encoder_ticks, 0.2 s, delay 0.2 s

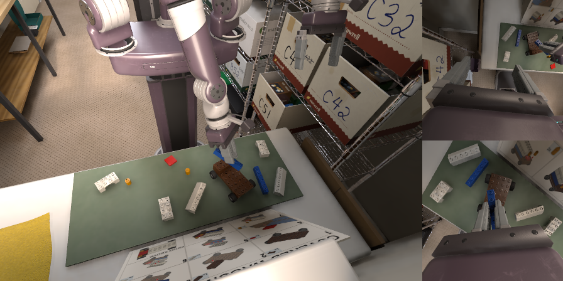R joints -33 29 41 85 107 0 60, 458 73 117, 34 23 -91, 71 -70 9, 14. L joints 38 -2 7 133 37 28 105, 354 339 328, 42 -3 -91, -10 -99 -1, 94. Torso joints 851. Base. Camera 772 -114 645, -58 22 -79, 30 95 5
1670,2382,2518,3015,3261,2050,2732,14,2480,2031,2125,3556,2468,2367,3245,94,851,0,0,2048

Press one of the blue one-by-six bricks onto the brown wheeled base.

1673,2197,3068,2490,3242,1971,2943,0,2480,2034,2119,3558,2468,2367,3246,94,851,0,0,2048
